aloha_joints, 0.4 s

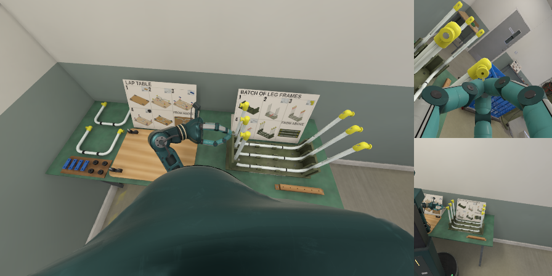R joints -21 7 129 -83 -99 118, 337 -138 349, -31 -95 2, -89 29 34, 0, tips 0 -6 151, 7 4 152, -7 4 151. Torso joints 601. Base. Camera 94 -13 779, 48 -10 -87, -20 -98 0
[-0.369, 0.129, 2.253, -1.441, -1.728, 2.057, 0.00, 0.000, -0.006, 0.151, 0.007, 0.004, 0.152, -0.007, 0.004, 0.151, 0.601, 0.000, 0.000, 0.000]

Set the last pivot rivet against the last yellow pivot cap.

[-0.352, 0.112, 2.272, -1.425, -1.712, 2.046, 0.00, 0.000, 0.004, 0.146, -0.010, -0.003, 0.141, 0.010, -0.003, 0.140, 0.601, 0.000, 0.000, 0.000]
